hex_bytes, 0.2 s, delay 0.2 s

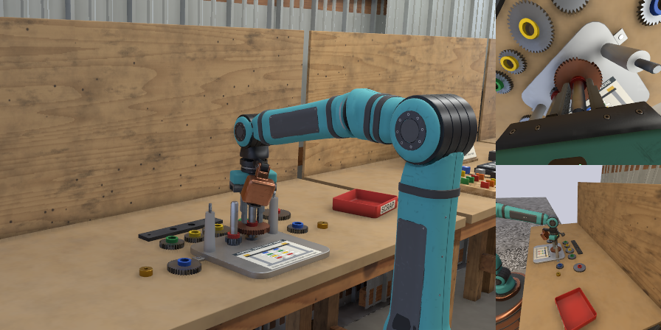R 25 454 1567, 0 100 -1, 96 0 26, 30. Camera 525, 1 20 98, 100 -3 0

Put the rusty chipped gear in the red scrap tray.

7F67FC7FA80E8087F797C
